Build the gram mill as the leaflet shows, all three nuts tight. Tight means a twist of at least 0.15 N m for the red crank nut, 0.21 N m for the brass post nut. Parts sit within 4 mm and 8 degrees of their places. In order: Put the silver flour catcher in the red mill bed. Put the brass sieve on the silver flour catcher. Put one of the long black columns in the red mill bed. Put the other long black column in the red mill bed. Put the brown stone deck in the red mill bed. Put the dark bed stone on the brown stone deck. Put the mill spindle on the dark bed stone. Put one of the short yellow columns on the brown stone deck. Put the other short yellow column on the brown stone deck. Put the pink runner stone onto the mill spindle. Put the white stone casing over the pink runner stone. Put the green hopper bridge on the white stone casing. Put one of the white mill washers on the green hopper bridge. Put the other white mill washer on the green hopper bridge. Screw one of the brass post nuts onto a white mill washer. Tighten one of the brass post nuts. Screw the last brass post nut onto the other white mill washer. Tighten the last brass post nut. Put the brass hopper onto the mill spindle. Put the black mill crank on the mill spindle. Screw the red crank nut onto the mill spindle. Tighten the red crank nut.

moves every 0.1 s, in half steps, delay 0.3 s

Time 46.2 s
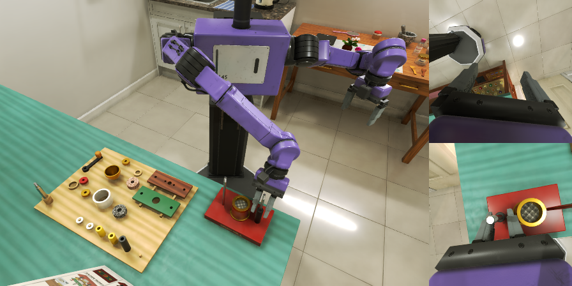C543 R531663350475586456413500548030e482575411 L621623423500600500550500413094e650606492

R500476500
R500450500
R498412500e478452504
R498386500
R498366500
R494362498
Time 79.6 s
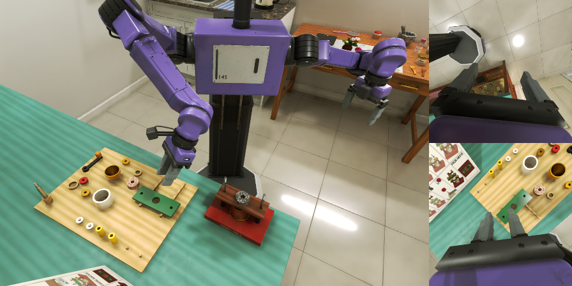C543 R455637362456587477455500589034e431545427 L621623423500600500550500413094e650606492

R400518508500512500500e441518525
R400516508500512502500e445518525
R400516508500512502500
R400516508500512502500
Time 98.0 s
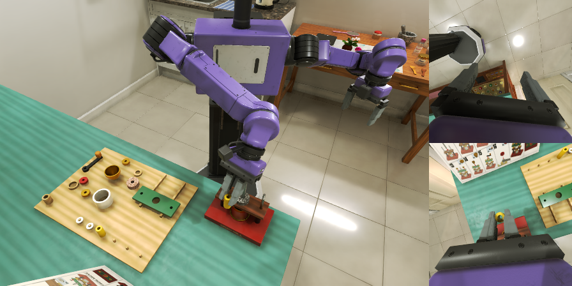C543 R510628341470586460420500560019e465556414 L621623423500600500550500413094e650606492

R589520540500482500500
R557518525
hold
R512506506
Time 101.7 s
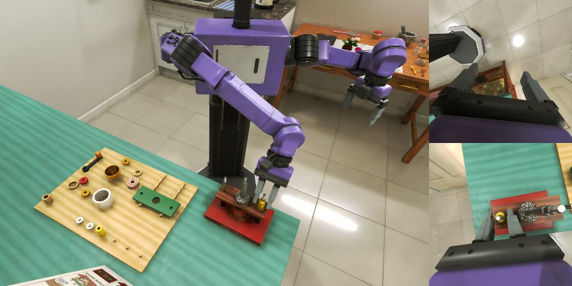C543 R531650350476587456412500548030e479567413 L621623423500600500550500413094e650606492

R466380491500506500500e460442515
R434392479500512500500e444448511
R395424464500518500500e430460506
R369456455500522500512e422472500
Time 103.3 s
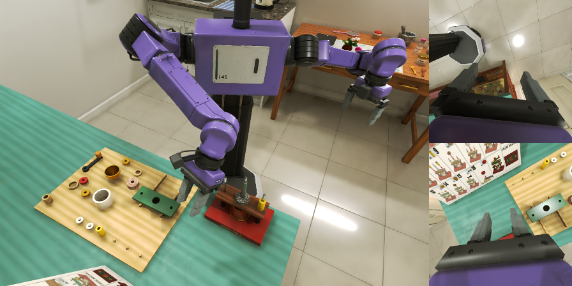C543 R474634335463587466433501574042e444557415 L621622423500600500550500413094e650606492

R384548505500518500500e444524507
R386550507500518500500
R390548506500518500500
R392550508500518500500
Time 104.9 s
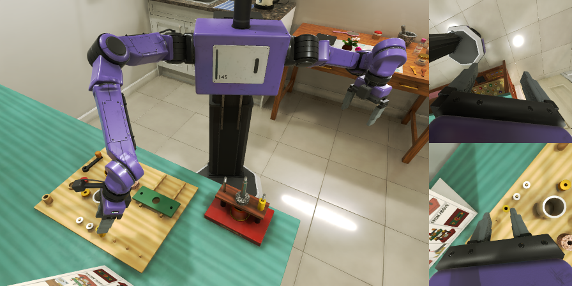C543 R412662339454587481463500593042e419571419 L621623423500600500550500413094e650606492

hold
hold
R500514500
R500530502
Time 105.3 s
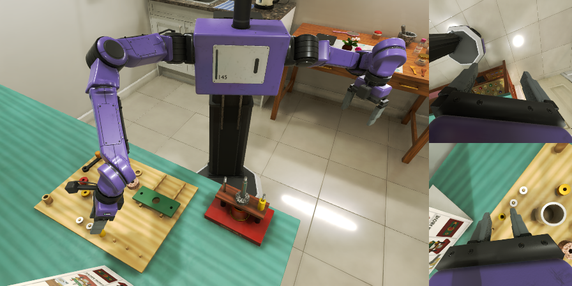C543 R409664340454587482464500593042e418572419 L621623423500600500550500413094e650606492

R502544502
R502546502
R502544500
R500538500
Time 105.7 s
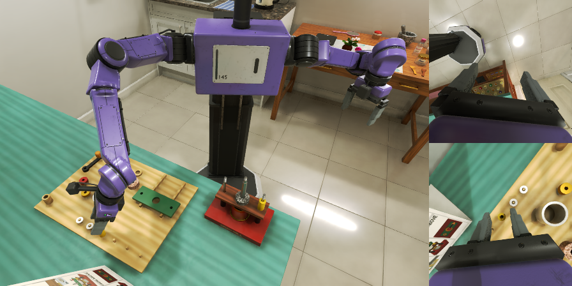C543 R409666340454587482464500593042e419573419 L621622423500600500550500413094e650606492

R500526500
hold
hold
R500502502500500500460
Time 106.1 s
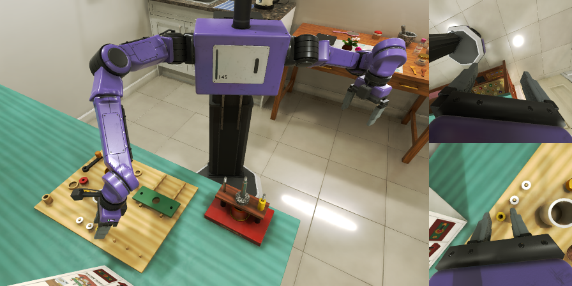C543 R409673340453587482464500593042e420576417 L621623423500600500550500413094e650606492

R500500502500500500460
R500500502500500500478
hold
hold
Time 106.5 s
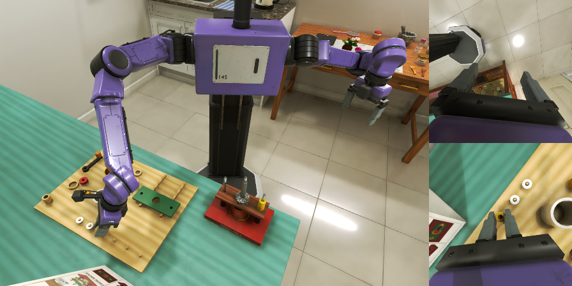C543 R409674340454587482464500593019e421577417 L621623423500600500550500413094e650606492

hold
R500486500
R500468500
R500444500
R504426500500498500500e484460520
R532414509500492500500e485448524
R564408517500486500500e491438526
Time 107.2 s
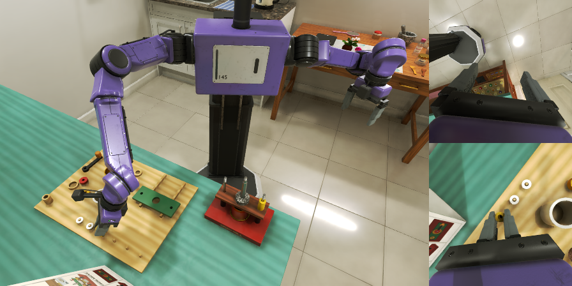C543 R409672340453587482464500593019e420575418 L621623423500600500550500413094e650606492

R599414526500480500500e501432524
R621424531500476500500e510436520
R635434535502472500500e520440514
R643444537502470502500e528446509
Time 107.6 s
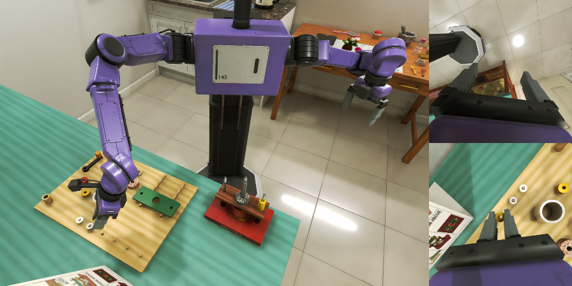C543 R413659341454587480461501592019e418566422 L621622423500600500550500413094e650606492

R645448539502470500500e534450505
R647452541500470500500e538454503
R647454541500470500500e542456501
R647454541500468500500e548460499
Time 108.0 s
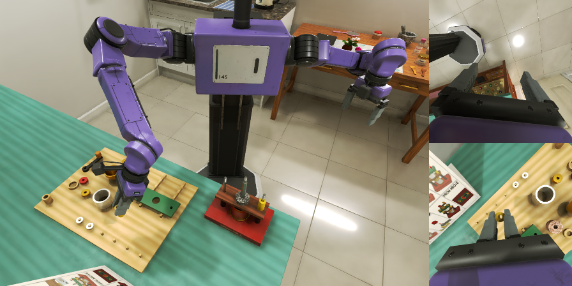C543 R433649346457587474448500586019e421558423 L621623423500600500550500413094e650606492

R647454539500468500500e552462497
R647456539502468500500e556466497
R645456539502470500500e560468495
R643458539502470500500e562472495
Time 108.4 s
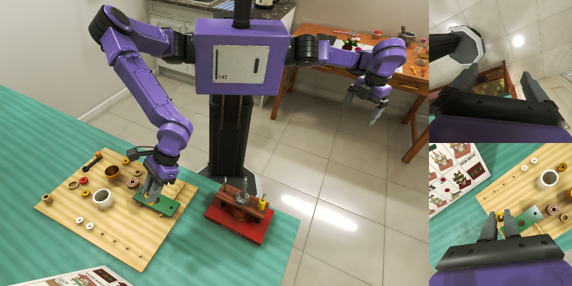C543 R454642352462586467436500576019e428551424 L621623423500600500550500413094e650606492

R641460539500470500500e562474495
R637462537500470500500
R631466535500472498500
R623472533500474498500
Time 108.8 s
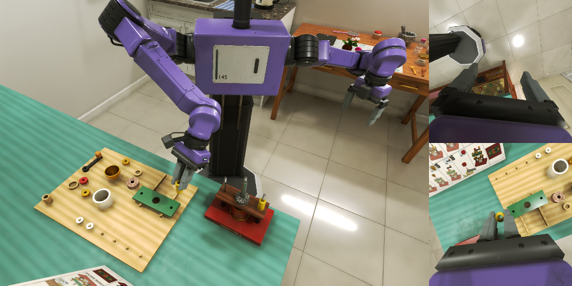C543 R473637357466586463426500567019e435548423 L621623423500600500550500413094e650606492

R607484530500478498500
R585496524500482500500e546502491
R556502515500488500500e530506491
hold
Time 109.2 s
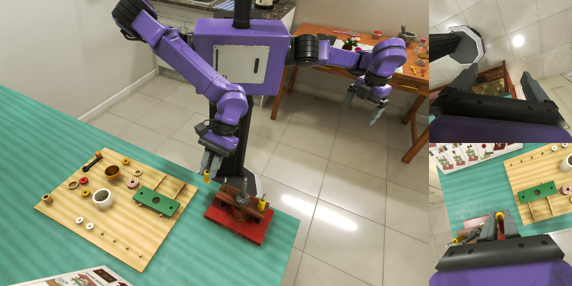C543 R495631363473586458416500554019e446544422 L621623423500600500550500413094e650606492

hold
hold
hold
hold
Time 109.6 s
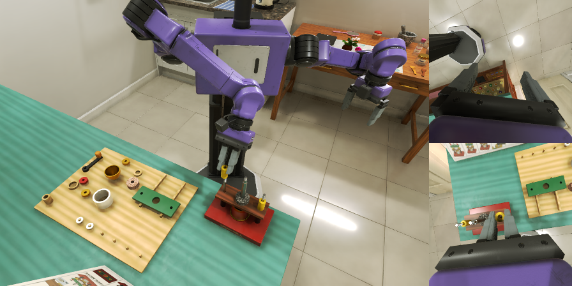C543 R504631365475586456413500548019e450544421 L621623423500600500550500413094e650606492

R500502502
R500504502
R500508500
R500510500
R500510500
R500510500
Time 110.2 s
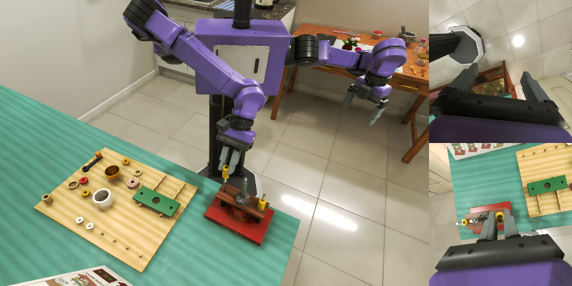C543 R504631365476586456412500548019e450545421 L621623423500600500550500413094e650606492

R498510500
R498512500
hold
hold
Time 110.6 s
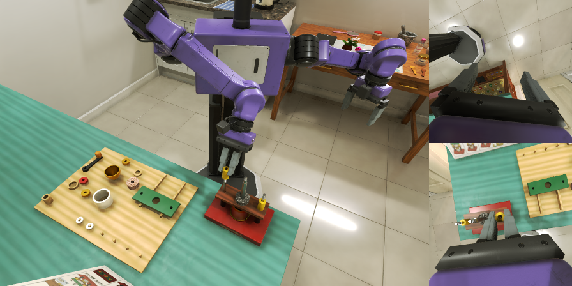C543 R504633365476586456412500548019e451545421 L621623423500600500550500413094e650606492

hold
hold
hold
R500524500
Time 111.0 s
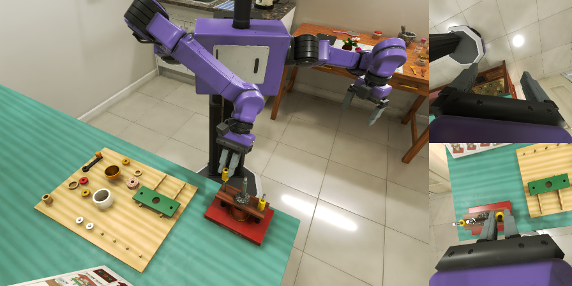C543 R504634365476586456412500548019e451546421 L621623423500600500550500413094e650606492

R500548500
R500574500
R500584500e517540472
R500578500
R500558500
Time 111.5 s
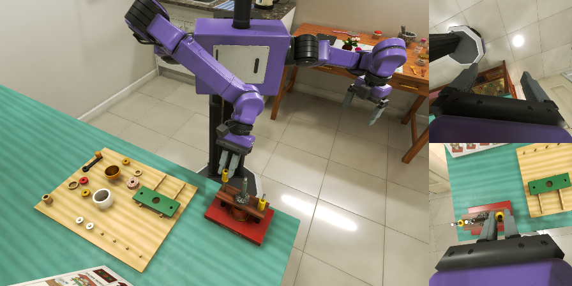C543 R504636365476586456412500548019e452546420 L621622423500600500550500413094e650606492

R500534502
R500518502500500500511
hold
hold
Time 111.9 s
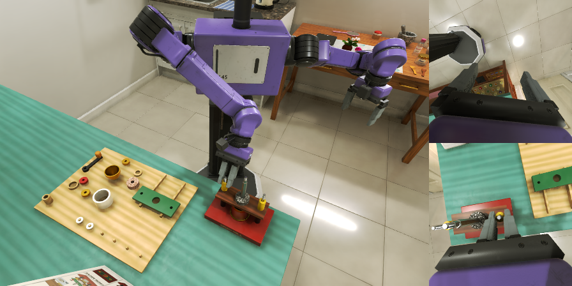C543 R504648365476586456412500548019e455552416 L621623423500600500550500413094e650606492

hold
hold
hold
hold
